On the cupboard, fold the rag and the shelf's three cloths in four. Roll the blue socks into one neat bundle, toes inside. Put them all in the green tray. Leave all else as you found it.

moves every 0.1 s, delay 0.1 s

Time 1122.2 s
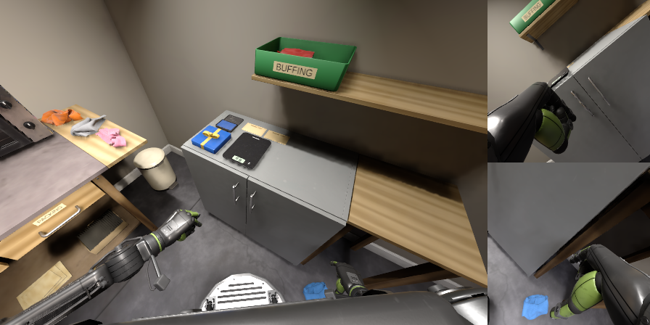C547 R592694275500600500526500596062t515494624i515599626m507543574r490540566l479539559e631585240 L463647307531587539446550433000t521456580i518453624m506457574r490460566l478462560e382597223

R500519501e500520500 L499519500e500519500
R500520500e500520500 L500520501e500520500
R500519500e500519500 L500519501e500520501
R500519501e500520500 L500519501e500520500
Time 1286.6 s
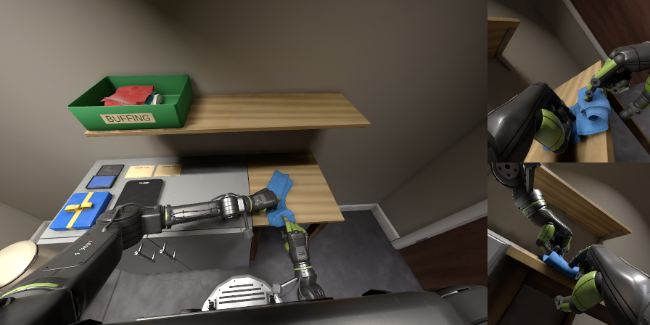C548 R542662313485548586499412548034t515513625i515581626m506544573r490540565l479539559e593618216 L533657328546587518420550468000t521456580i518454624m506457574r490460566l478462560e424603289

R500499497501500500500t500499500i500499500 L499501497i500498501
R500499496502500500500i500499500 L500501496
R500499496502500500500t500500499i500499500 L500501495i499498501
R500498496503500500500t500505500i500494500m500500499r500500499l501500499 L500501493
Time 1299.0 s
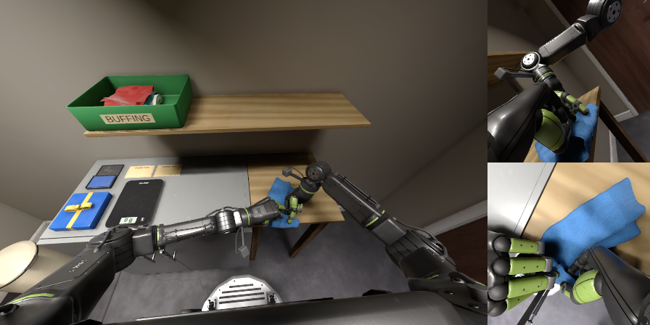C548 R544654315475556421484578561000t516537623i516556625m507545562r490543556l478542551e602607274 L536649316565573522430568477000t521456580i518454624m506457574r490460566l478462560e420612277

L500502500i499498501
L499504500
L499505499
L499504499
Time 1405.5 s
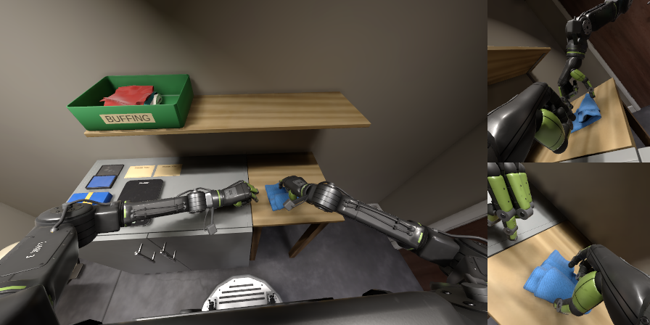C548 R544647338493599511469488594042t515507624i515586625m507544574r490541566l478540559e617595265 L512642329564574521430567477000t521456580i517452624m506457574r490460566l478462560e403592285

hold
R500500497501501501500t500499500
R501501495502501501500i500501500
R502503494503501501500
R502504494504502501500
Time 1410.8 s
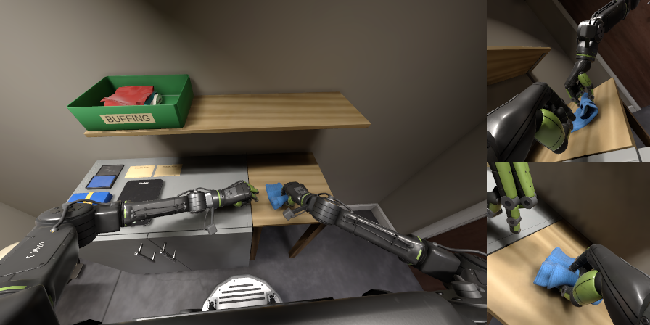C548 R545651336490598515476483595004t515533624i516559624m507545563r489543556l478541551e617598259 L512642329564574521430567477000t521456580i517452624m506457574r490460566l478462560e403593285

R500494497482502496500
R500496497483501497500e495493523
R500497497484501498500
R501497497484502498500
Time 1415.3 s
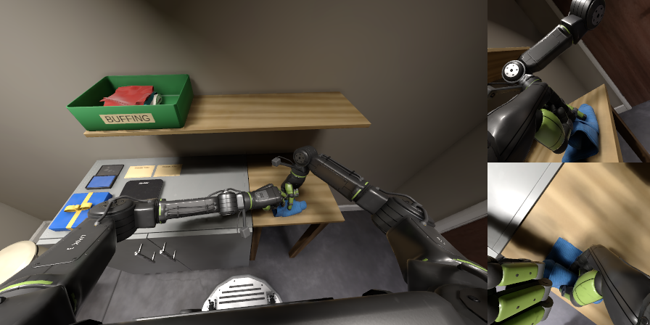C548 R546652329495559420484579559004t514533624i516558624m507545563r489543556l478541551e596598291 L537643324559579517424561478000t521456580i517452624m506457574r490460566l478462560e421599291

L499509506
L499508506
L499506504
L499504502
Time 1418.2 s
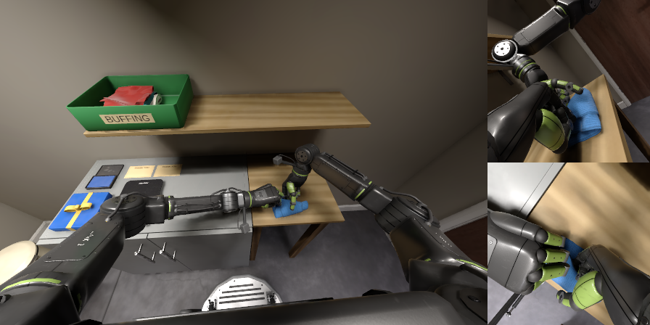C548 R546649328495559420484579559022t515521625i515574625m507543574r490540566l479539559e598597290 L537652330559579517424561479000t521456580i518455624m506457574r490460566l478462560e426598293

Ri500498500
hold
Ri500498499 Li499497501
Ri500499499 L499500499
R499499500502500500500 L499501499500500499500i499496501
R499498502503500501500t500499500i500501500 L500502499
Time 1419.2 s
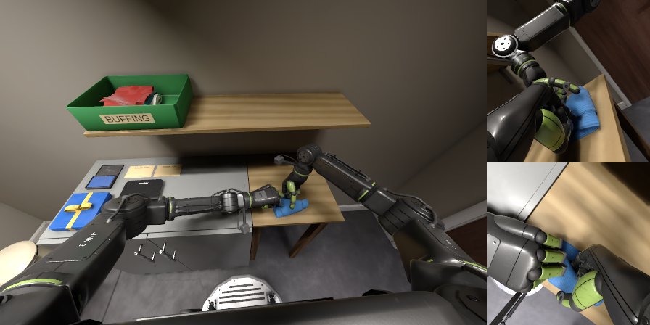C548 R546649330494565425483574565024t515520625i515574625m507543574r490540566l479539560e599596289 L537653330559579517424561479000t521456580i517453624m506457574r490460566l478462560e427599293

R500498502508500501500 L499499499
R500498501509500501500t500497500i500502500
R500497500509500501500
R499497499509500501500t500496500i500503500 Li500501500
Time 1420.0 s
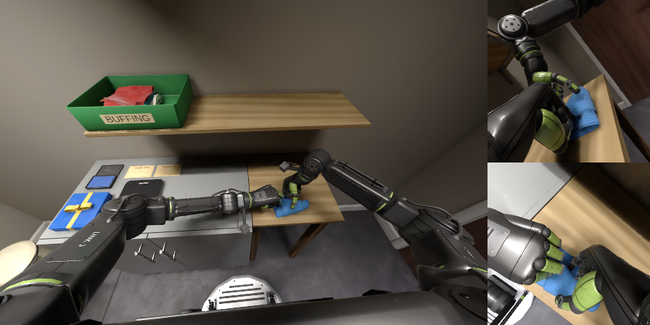C548 R547649332492584446480552583033t514513625i515580625m507543574r490540566l479539560e607596282 L537653330559579517424562479000t521456580i517453624m506457574r490460566l478462560e427599293

R500497497513498501500
R499497496513499501500t500496500i500504500
R499497495514499501500t501496500 Li500498501
R500497493514499500500t501495500i500505500e514493484 Li500498501
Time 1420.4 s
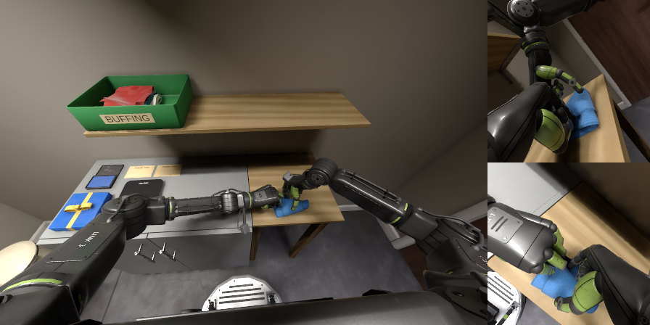C548 R547648332492593464477534591039t514510625i515585625m506543574r490540566l479539560e612595276 L537653330559579517424562479000t521456580i518454624m506457574r490460566l478462560e427599293

R500497491514500500500
R499497490514500501500t500495500i500505500
R499497490513499501500
R500498492512499501500t500497500
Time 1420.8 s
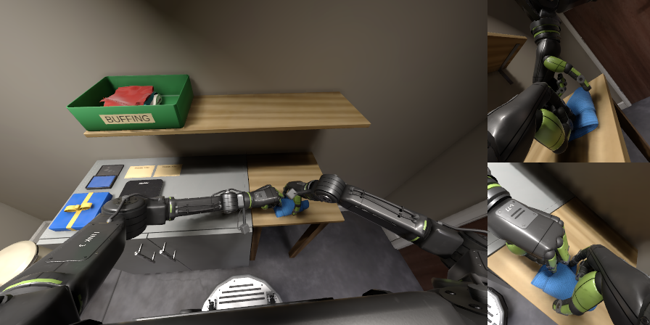C548 R547648329492598485476513596047t515504625i515590625m506543574r490540566l479539560e618592268 L537653330559579517424562479000t521456580i518453624m506457574r490460566l478462560e427599293

R499499494511500500500
R499500496510500500500t500499500
R499501496510500501500
R499501496508500501500t500499500i500501500
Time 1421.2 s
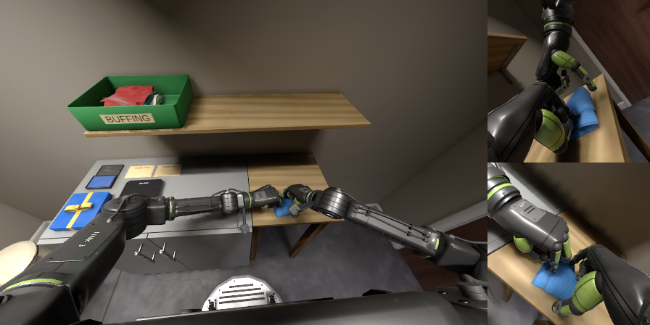C548 R547648328491600501476497597050t515502625i515591625m506543574r490540566l479539560e621592262 L537653330559579517424562479000t521456580i518453624m506457574r490460566l478462560e427599293

R498500497505500500500
R498500498503500500500
hold
hold
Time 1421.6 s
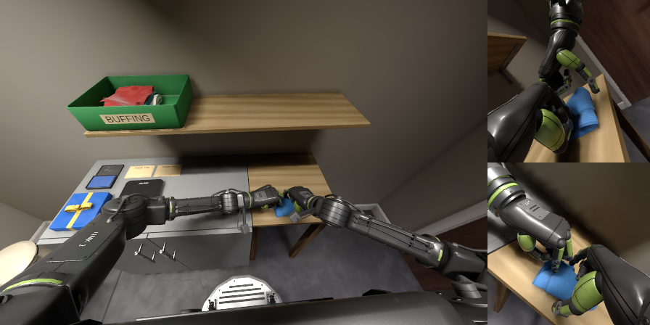C548 R547649328490599508476490596051t515502625i515592625m506543574r490540566l479539560e621592258 L537653330559579517424562479000t521456580i518453624m506457574r490460566l478462560e427599293

hold
R500501499500501499500t500499500
R501503500i500501500
R501505501501502499500 L499499499500499499500
R501507501501503499500t500499500i500501500
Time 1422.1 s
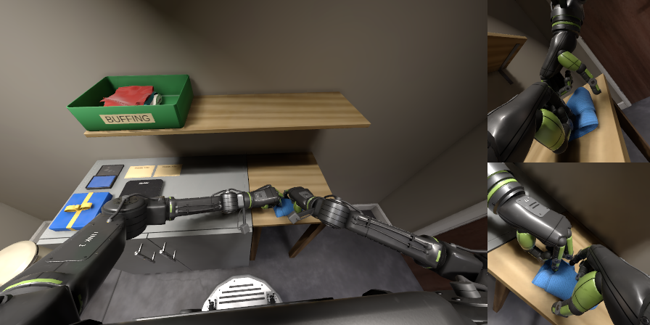C548 R547650328491599509477490597052t515501625i515593625m506543574r490540566l479539560e621593258 L537653330559579517424562479000t521456580i518453624m506457574r490460566l478462560e427599293

R501508501501503498500
R501508501502502498500t500499500i500501500
R501506501501502499500 L499497499
R500503501501501499500i500499500 L498494499
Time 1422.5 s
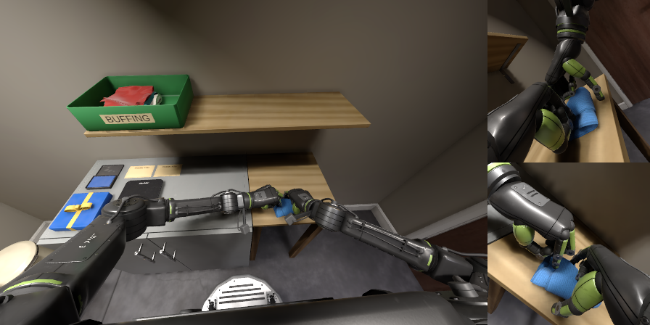C548 R548654329494599511481488597053t515500625i514594625m506543574r490540566l479539560e619596257 L537653330560578517425562478000t521456580i518453624m506457574r490460566l478462560e427600293

R499501500t500504501i501494501m500500499r500500499l500500499 L497490499
R499500499502500500500t500504500i500496500m499500500r499500500l501500500 L495487499
Ri500498500r500500501 L495486498
R499498499502500500500i500498500m500500501r500500501 L494487499
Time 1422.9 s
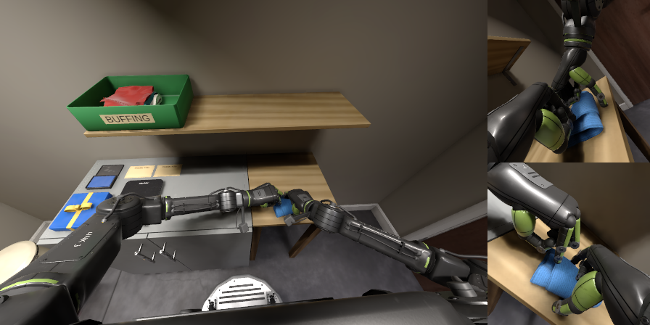C548 R548655329495599512481487597049t515502625i515589626m506543574r490540566l479539559e618597256 L536650330560578517425562478000t521456580i518452624m506457574r490460566l478462560e424598293

R499499498502500501500t500502500 L494488499
R499499498502500501500t500501500i500498500r500500499 L493490498
R500499499502500500500t500506500i500494500m500500498r500500498l500501499 L491493498
R499498499503500500500t500503500i500496500m500501500r500500499l500501500 L490494498
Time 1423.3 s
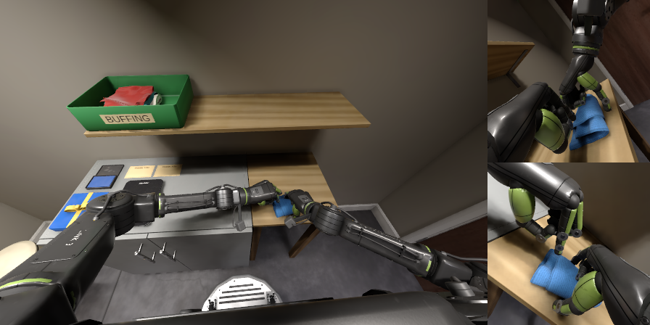C548 R548655329494599515481484597046t515504625i515587626m506543574r490540566l479539560e619598255 L533645330560578517425562478000t521456580i518452624m506457574r490460566l478462560e421595293

R499498499503500500500t500503500i500497500r500500501 L487495497501500499500
R499499499503500501500t500502500i500497500m500500501r500500501l500500501 L485496496501499499500
R499499498503500501500t500503500 L483496495500499498500
R500499498503500500500i500495500 L481496495500499498500
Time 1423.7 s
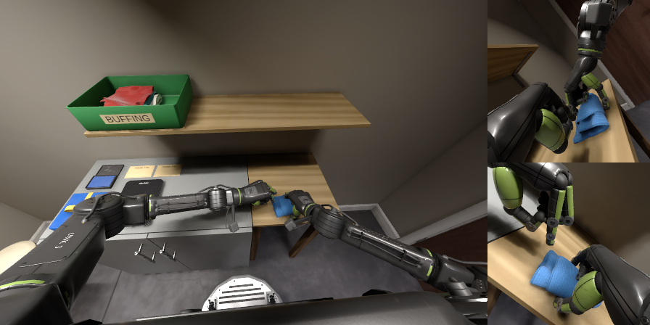C548 R548654330493598519481480596039t515508625i515582626m506544574r490540566l479540560e619598253 L528643329560578518425563478000t521456580i518452624m506457574r490460566l478462560e415595292

R499498499504500501500t500503500 L481497494501499498500
R499499499505500501500t500509500i500495500 L481498494
R499499498506500501500t500502500 L482497495500500498500
R500499499506501501500t501506499i501491499m500500498r500500498l500500498e500502493 L483497495500499498500
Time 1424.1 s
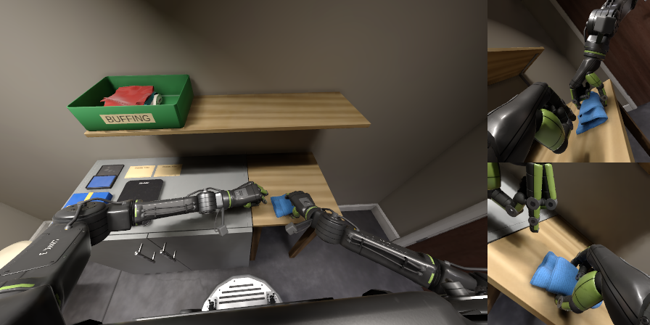C548 R548654330492596526482473594030t515515625i515577626m506544574r490540566l479539560e619599251 L519642327562576520427565478000t521456580i518452624m506457574r490460566l478462560e408595287

R500499499506501501500t501511498i501486497m500500497r500500497 L485498495500499498500
R499499498506500501500i501487498m500500497r500500497l501500497 L487498496
R499499499505500501500t500510499i501491499m500500497r500500497 L490499497501500499500
R499499499503500501500t500507499i500494499m500500497r500500497l501501498 L494499498
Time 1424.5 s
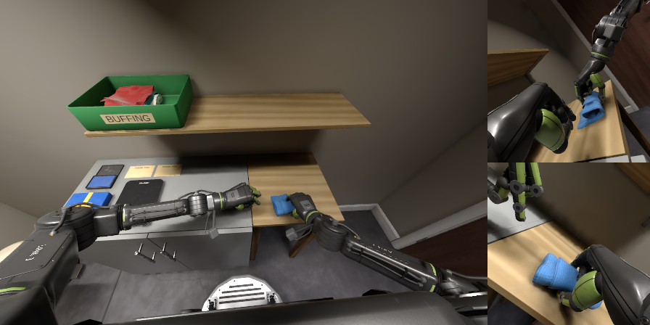C548 R548654330490593535483464592014t516524623i516563624m506543571r490540563l479540557e619600247 L513641325564574521429567477000t521456580i518452624m506457574r490460566l478462560e402594284

Rt500507499i500494499m500500497r500500497l500500498
Rt500506499i500494499m500500497r500500497l500500498 L499499499
Rt500503500i500497500m500500497r500500497l500500498
Rt500501500i500499500m500500497r500501498l500501498
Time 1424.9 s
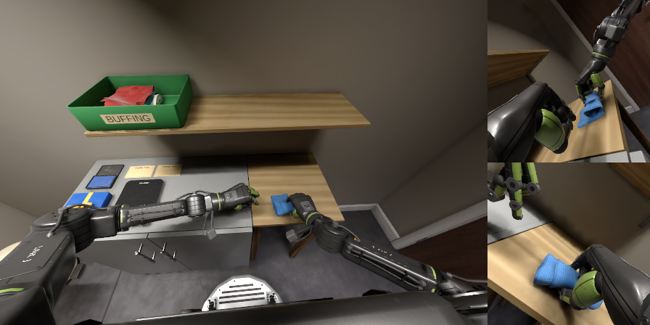C548 R548654330490593536483462591007t516529623i516559624m506543567r490540560l479540554e618600246 L512641325564574521430567477000t521456580i518452624m506457574r490460566l478462560e401594283

Ri500499500m500501499
R500498499t500504499i501496499r499502500
R500497499t500508498i501492498m500501500r499502499
R500497499m500501499l500501499
Rm500500498r500501498
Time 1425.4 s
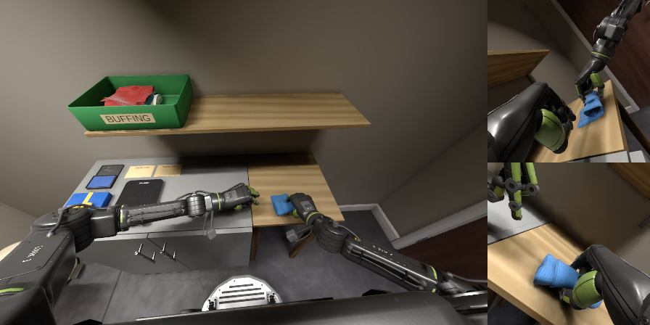C548 R548654330489593536483462591007t516529623i516559624m506544565r490542558l478541553e619600246 L512641325564574521429567477000t521456580i518452624m506457574r490460566l478462560e401594283

Rt500507499i501493498l500501499
Rm500500499l500500499
Rt501508499i501493498
Ri501492498
Rt500509498
Ri501491498
Rt501510498
Ri502490497
hold
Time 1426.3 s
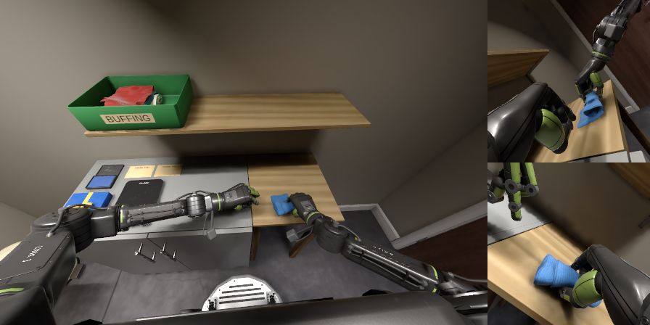C548 R549653330490593536483462591005t515531624i516558625m507545563r490543556l478542551e619600246 L512641325564574521430567477000t521456580i518452624m506457574r490460566l478462560e401594283

R499497500t501511497i502489496
R499495501499500500500
R499491502498500499500
R499488503497500499500
R498485504497500500500
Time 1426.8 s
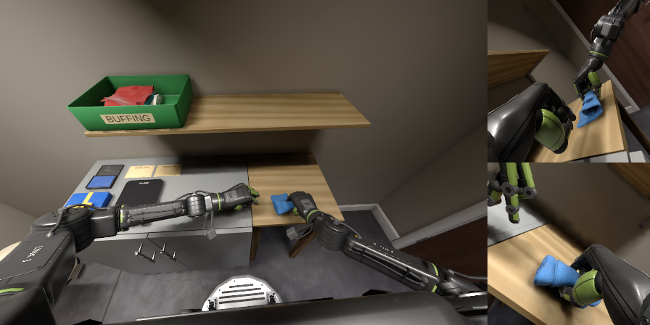C548 R548652330490593535483464592005t515531624i516557625m507545563r490543556l478542551e619599248 L512641325564574521429567477000t521456580i518452624m506457574r490460566l478462560e401594283

R498483505496500500500
R499482505496500499500
R499482505496500499500
R498484505496500500500
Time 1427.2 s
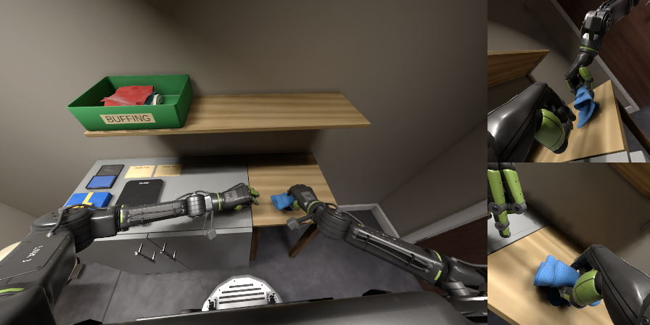C548 R548645333491595529483470594005t515531624i516557625m507545563r490543556l478542551e620596253 L512641325564574521430567477000t521456580i518452624m506457574r490460566l478462560e401594283

R499485505496500500500
R499489503
R499492501499500500500
R499495500
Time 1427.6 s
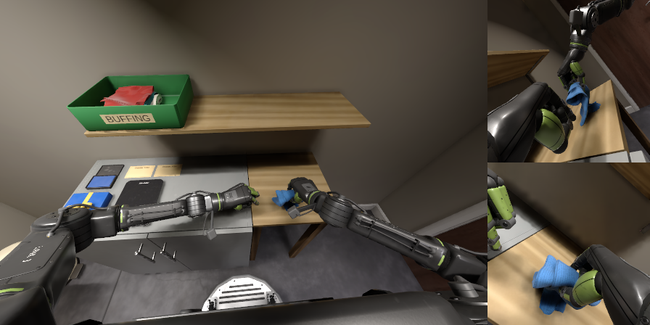C548 R548639335491597524483475595005t515531624i516557625m507545563r490543556l478542551e621594257 L512641325564574521430567477000t521456580i518452624m506457574r490460566l478462560e401594283

hold
hold
R499498500
R499496501
R499494502
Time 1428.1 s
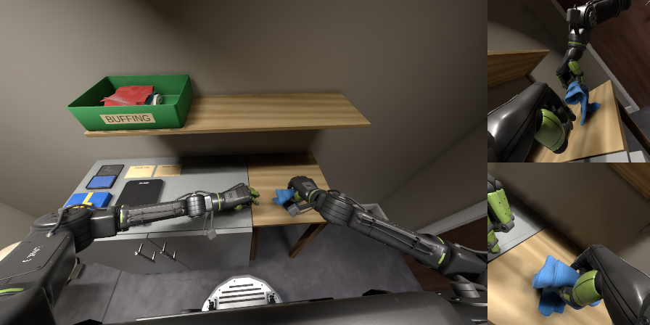C548 R548638335491597524483475595005t515531624i516557625m507545563r490543556l478542551e621593258 L512641325564574521429567477000t521456580i518452624m506457574r490460566l478462560e401594283

R499492503
R499490505
R499488506
R498487507500501499500
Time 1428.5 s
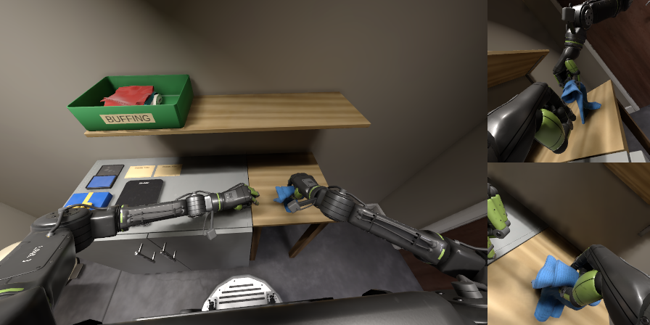C548 R547635337490597524483475595005t515531624i516557625m507545563r490543556l478542551e621593260 L512641325564574521429567477000t521456580i518452624m506457574r490460566l478462560e401594283

R498487507
R498487507500500500500
R498487507
R499488507
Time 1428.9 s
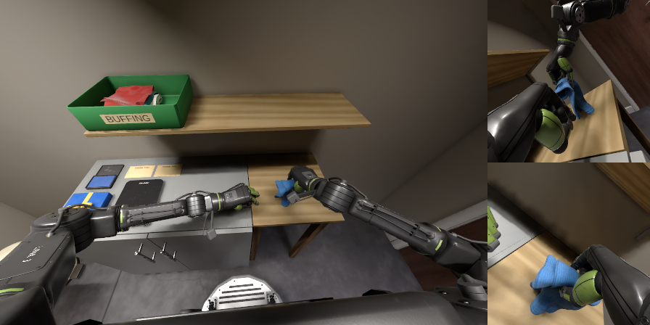C548 R547631340491597523483475595005t515531624i516557625m507545563r490543556l478542551e620593263 L512641325564574521429567477000t521456580i518452624m506457574r490460566l478462560e401594283

R499488506
R498489505
R498491504
R499494503
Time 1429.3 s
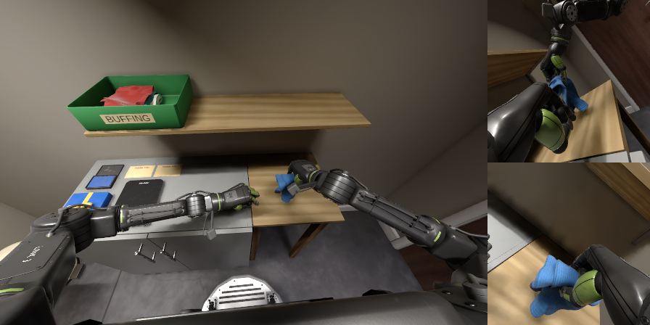C548 R546625343491597523483475596005t515531624i516557625m507545563r490543556l478542551e619592266 L512641325564574521429567477000t521456580i518452624m506457574r490460566l478462560e401594282

R499495501
R500497500
hold
hold
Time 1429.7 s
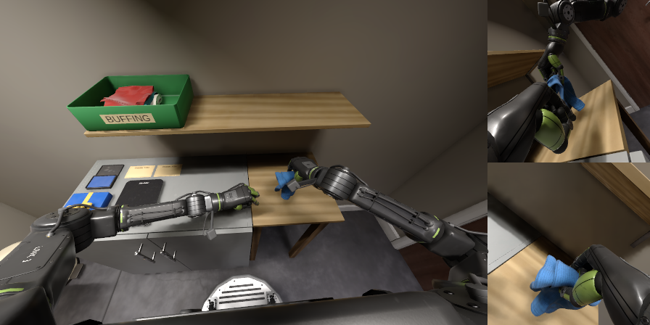C548 R546624345491597523483475596005t515531624i516557625m507545563r490543556l478542551e619592267 L512641325564574521430567477000t521456580i518452624m506457574r490460566l478462560e401594282

hold
hold
hold
R499500499502500500500
